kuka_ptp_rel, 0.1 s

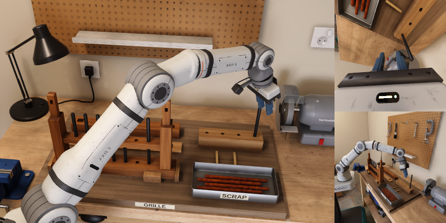R joints 38 42 57 0 61 5, 647 -452 268, 26 -20 -95, 68 73 3, 30. Torso joints 546. Camera -455 -477 1001, 77 26 -58, 32 -95 1

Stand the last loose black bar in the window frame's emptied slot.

PTP_REL {A1 -1.15, A2 0.71, A3 -0.99, A4 -0.20, A5 -1.14, A6 -1.18}
